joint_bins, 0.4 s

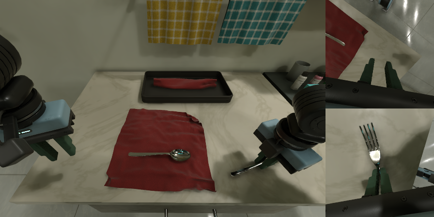R joints 139 65 -108 132 92 -83 -41, 398 -279 822, 0 0 -100, -96 -28 0, 6. L joints 150 56 -100 133 -71 90 -85, 377 222 921, 0 0 -100, -34 94 0, 26. Torso joints 302. Base. Head 0 45. Camera 228 0 1205, 71 0 -71, 0 -100 0

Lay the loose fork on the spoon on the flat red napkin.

136 112 141 125 146 119 149 1 128 128 128 128 128 128 128 60 128 128 128 128 128 128
